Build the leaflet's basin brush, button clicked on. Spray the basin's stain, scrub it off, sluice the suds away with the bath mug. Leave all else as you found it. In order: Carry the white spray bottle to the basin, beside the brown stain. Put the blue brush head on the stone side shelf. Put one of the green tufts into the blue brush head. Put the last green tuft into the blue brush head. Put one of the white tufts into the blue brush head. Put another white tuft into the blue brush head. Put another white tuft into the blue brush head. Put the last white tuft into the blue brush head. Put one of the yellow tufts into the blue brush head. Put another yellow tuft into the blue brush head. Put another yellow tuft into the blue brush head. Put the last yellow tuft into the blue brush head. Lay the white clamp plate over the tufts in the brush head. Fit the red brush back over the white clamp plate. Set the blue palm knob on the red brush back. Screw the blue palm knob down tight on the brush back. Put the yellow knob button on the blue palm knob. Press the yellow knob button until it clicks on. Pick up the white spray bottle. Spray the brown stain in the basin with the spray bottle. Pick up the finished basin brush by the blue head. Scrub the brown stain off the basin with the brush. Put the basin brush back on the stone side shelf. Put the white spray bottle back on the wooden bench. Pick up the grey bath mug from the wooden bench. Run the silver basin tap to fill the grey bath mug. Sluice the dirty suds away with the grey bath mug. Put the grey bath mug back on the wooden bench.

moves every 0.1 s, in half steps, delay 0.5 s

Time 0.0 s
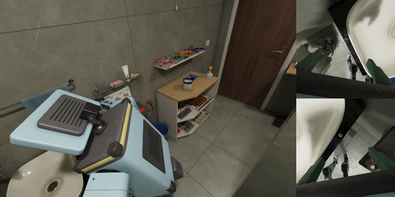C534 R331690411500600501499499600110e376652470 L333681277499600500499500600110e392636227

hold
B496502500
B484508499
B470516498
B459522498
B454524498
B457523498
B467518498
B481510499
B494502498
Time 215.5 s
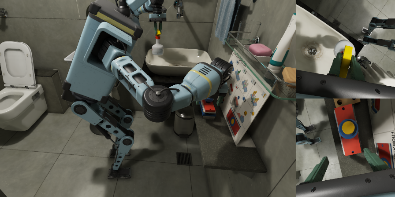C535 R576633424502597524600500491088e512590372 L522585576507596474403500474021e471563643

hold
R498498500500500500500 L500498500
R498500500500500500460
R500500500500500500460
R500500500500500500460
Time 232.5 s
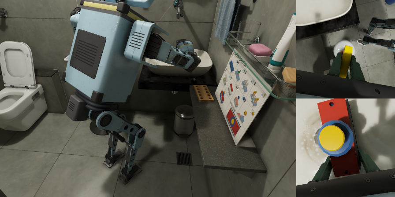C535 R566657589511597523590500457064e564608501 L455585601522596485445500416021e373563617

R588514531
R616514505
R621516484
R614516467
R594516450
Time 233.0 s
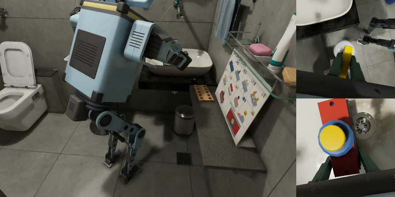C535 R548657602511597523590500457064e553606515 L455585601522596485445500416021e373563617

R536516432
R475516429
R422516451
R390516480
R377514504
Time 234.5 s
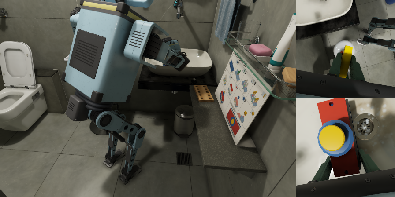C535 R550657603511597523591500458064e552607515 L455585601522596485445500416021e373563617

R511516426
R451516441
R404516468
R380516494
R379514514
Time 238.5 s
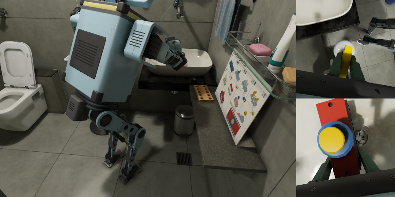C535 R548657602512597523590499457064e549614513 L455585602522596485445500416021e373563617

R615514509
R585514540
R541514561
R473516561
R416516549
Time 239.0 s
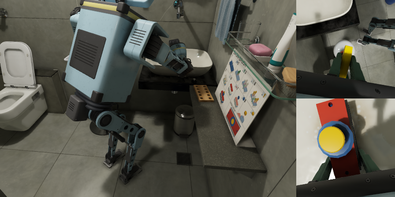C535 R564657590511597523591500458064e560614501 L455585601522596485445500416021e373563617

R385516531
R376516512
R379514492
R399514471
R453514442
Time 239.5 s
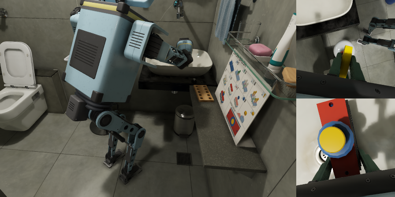C535 R575657601513597522590498457064e553606514 L455585601522596485445500416021e373563618

R511514428
R567514437
R601514459
R618514478
R615514499
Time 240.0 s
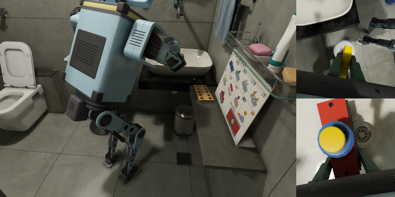C535 R547657601512597523590499457064e549616511 L455585602522596485445500416021e373563617

R607514524
R574516548
R503516560
R436516558
R395516542
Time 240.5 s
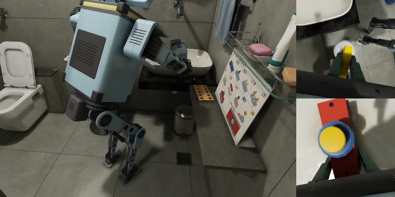C535 R568657590512597523591499458064e559614502 L455585601522596485445500416021e373563617

R382516522
R379516502
R388516482
R426516450
R475514429
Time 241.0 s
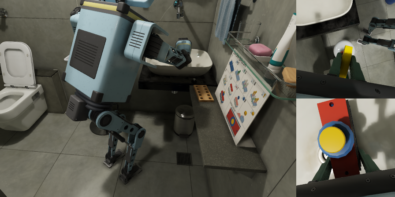C535 R571658603512597523590499457064e551608515 L455585601522596485445500416021e373563618

R541514433
R588514450
R613514469
R618514488
R615514509
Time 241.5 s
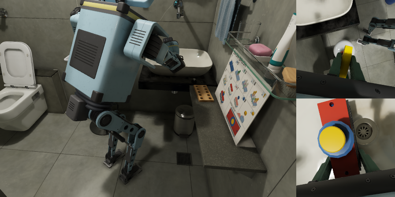C535 R547657598512596524590500457064e549618509 L455585602522596485445500416021e373563617

R594514531
R532516554
R465516564
R415516553
R404516533
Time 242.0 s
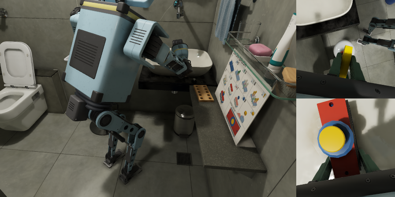C535 R570658590512596524591499458064e558614503 L455585601522596485445500416021e373563617

R435516514
hold
R494516499
hold
hold
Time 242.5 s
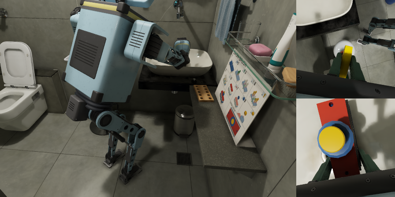C535 R569658603512597523590499457064e550609516 L455585601522596485445500416021e373563618

R491484495496496503500
R485454492496490503500
R472432486500472500500
R454434477500456498500
R447440470500448498500
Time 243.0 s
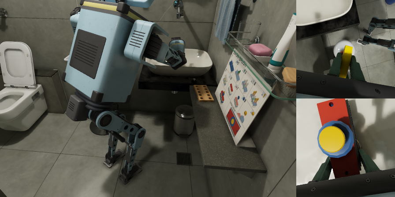C535 R564658605512597523590499457064e549609516 L455585601522596485445500416021e373563617

R445442470500446500500
R447444468500448500500e522490487
R445442468500448500500
R445442468500446500500
R445442468500446500500e520474499
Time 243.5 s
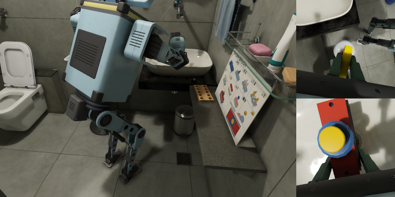C535 R556645601506597523598499480064e553609513 L455585602522596485445500416021e373563617

R447442470500448500500e530458500
R449442469500448500500e533446501
R453450471500454500500e527448502
R462458475500462500500e520454501
R478476487500478500500e510474502
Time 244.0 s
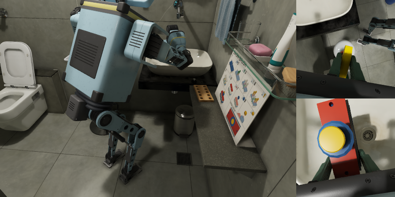C535 R542630592494597523596499529064e559605510 L455585602522596485445500416021e373563617

R493488497e504490501
Re500498500
R500498500500500502500
hold
hold
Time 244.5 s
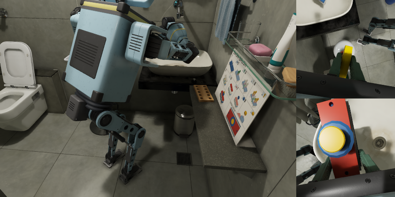C535 R530618585487597518576499565064e565594510 L455585602522596485445500416021e373563617

B499499494
B497497484
B495494472
B494492461
B492490451
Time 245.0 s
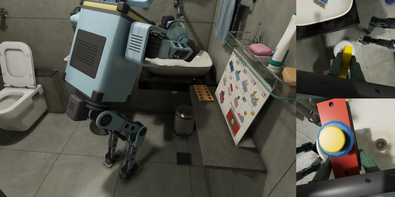C535 R530618585486597517576499565064e565594510 L455585602522596485445500416021e373563617

B490488442
B489487435
B488486430
B487485425
B487485422
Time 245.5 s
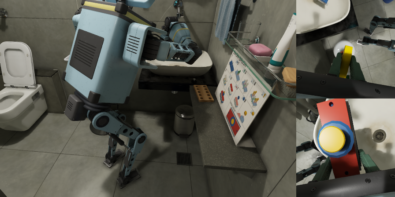C535 R539618573488597519581499558064e567594493 L466585597521596483437500422021e389563621

B487485421
B487484422
B487485425
B487486429
B489487435
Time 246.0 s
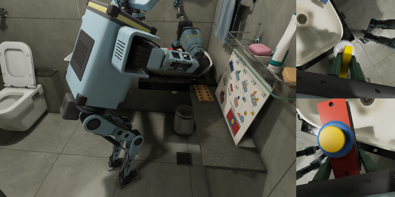C535 R558618537493597521594499535064e564594450 L494585578515596478420500441021e426563621

B491489443
B492490451
R500498502 B493492461
B495494472
B497497483
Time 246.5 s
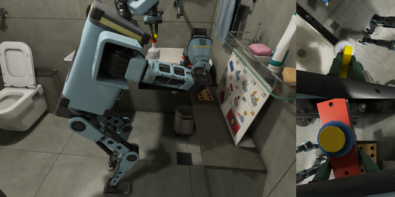C535 R568618493499597522600499508064e550594409 L518585551509596475406500466021e464563612

hold
hold
hold
hold
hold
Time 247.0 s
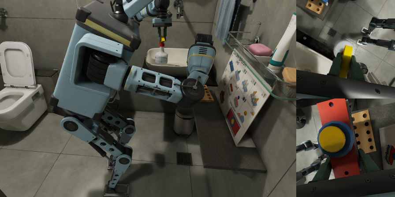C535 R567617469502597522600499492064e539594392 L527585534505596474402500480021e480563603

hold
hold
R506512475e499492468 L500498470
R514526447e495494442 L499498437
R522534428e486508431 L501498425502500500500
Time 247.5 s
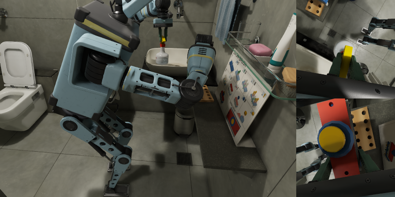C535 R567618469502597522600499492064e539594392 L527585534505596474402500480021e480563603

R525538421504500501500e480520432 L500498435
R524540420e476520433 L498500462
R522542418
R522540420
R524542420502500500500
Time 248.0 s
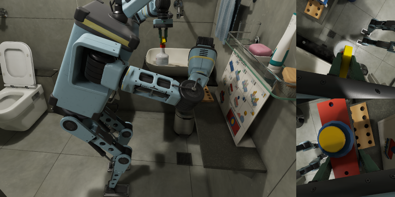C535 R569621461503598522600499492064e537594382 L527585525505596474402500480021e490562600

R523540426 L500498500
R519540437
R510544460
R506542483
R502528498
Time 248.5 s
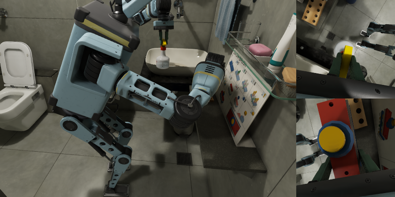C535 R576633440502597523600500492064e530599366 L527585518505597474402500480021e494561597

hold
hold
hold
R498498500502500500500
hold
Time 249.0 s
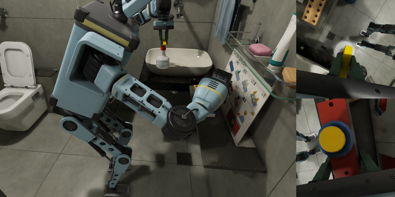C535 R579645428502597524600500492064e526603360 L527585518505597475402500480021e494561597

R500502500
R500506500
R500510500
R500510500
R500498500
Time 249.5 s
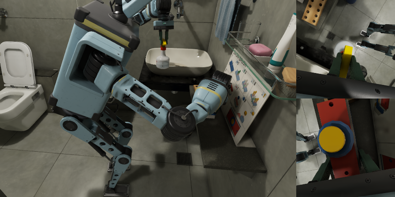C535 R579645428502597524600500492064e526603360 L527585518505597475402500480021e494561597

hold
hold
hold
hold
hold
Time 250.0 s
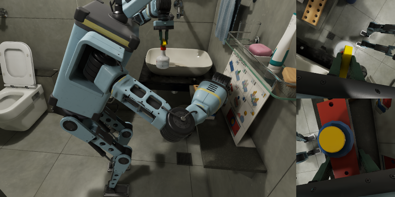C535 R579647428502597525600500492064e525604360 L527585518505597475402500480021e494561597

R500500500500500500524
R500500502
hold
hold
R500500498
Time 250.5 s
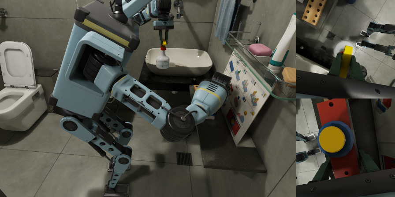C535 R579647428502597524600500492064e525603360 L527585518505597475402500480021e494561597

R499476492
R498444486
R486422474500506500500
R470418460500512500500
R454422450500518500500
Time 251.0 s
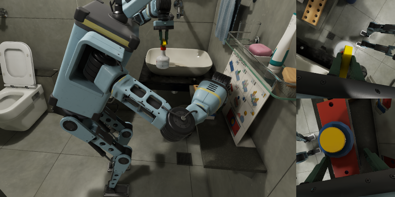C535 R579646428502597524600500492088e525603361 L527585518505597475402500480021e494561597

R443430446500522502500
R441434444500524502500
R441434442500526502500
R439434442500526502500
R439436442500526502500
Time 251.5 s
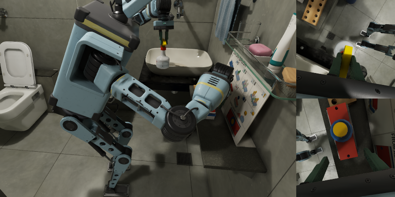C535 R575630421504597524599499486088e523597352 L527585518505597474402500480021e494561597

R439434442500526502500e452456447
R439432442500524502500
R444440448500522502500
R453450456500520502500
R472468472500514502500
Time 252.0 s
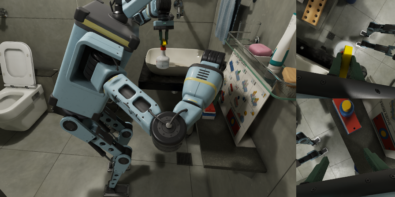C535 R559611406509597523593500464088e512589336 L527585518505597474402500480021e494561597

R488486490
R498498498500500500500
hold
hold
hold
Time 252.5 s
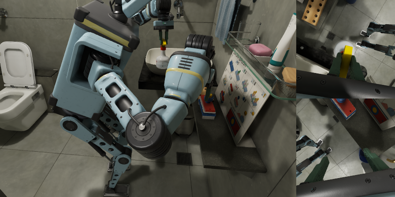C535 R545596393514597520583500445088e500579326 L527585518505597475402500480021e494561597

hold
B500498500
B499495500
B498493499
B498491499
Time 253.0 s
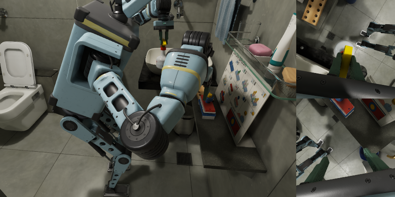C535 R544595392514597520583500444088e499579325 L527585518505597475402500480021e494561597

B498489499
B497487499
B496486499
B496484499
B496481499
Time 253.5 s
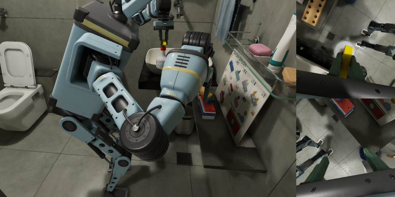C535 R543595390514597520583500444088e499579323 L526585516505597475402500481021e494561595

B496479498
B495478498
B495476498
B494474498
B494473498
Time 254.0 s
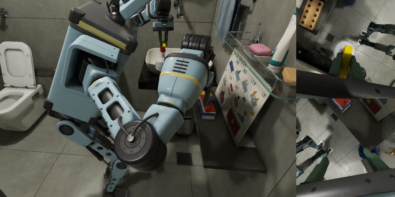C535 R541595382514597520583500444088e497579314 L525585508505597474402500481021e493561586

B493471498
B493470498
B493469497
B493467497
B492466497
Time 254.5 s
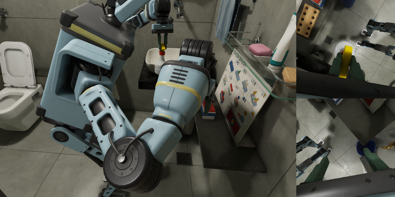C535 R538595368514597520582500443088e493579300 L523585494505597474402500482021e491561572

B492464498
B492464497
B492463497
B491462497
R500500500 B491461497
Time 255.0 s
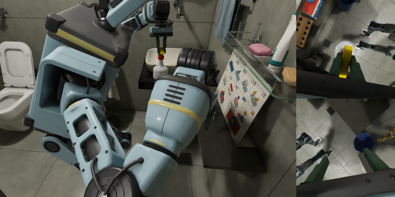C535 R534595350514597520582500442088e488579282 L520585477504597474402500483021e489561554

B491460497
B491460497
B491460497
B491460497
B491459497
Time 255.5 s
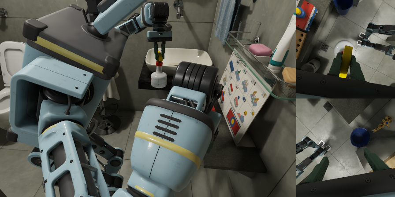C535 R529595329514597520581500442088e482579261 L516585456504597474401500484021e486561533

B491459497
B491459497
B491459496
B491459496
B491460497
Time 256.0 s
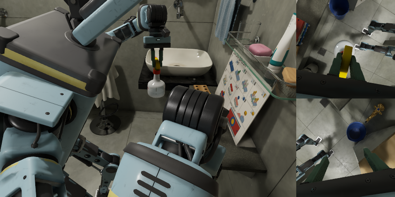C535 R523595306514597520580500441088e475579239 L512585433504597474401500485021e482561511

B491460497
B491461497
B491462497
B491462497
B492463497
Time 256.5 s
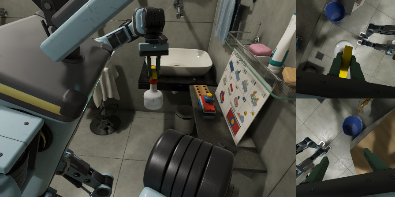C535 R517595283515597519580500440088e468579216 L507585409504597474401500486021e479561488

B492464497
B492465498
B492467498
B493468497
B493469497
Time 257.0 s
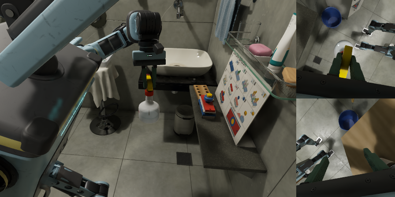C535 R511595261515597519579500439088e461579195 L502585388503597474401500487021e475561467

B493470498
B494472498
B494474498
B495475498
B495477498
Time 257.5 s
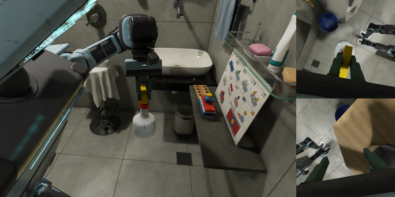C535 R505595242515597519578500438088e455579177 L498585369503597474401500488021e471561448

B495479498
B495481499
B496482499
B497484499
B497486499
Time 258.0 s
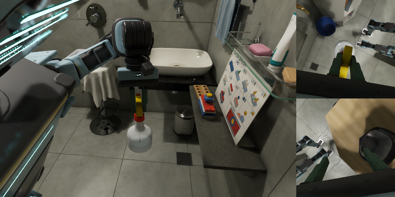C535 R500595227515597519578500437088e450579163 L494585354503597474401500489021e468561434

B497488499
B498490499
B498493499
B499495499
B499497500
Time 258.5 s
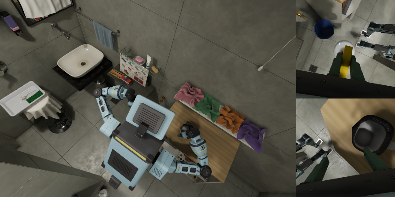C559 R615835352491597523594500535088e644819276 L503825411524597489459500409021e420800431

hold
B500498500
B500497500
B499495501
B499493502
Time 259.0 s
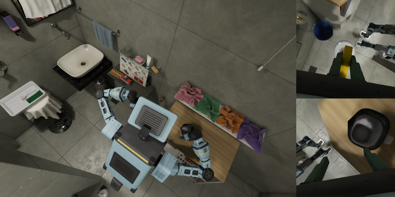C559 R618835348492597523594500535088e647819273 L506825408524597489458500409021e423800428

B498490503
B498488503
B498487504
B497485504
B497483504
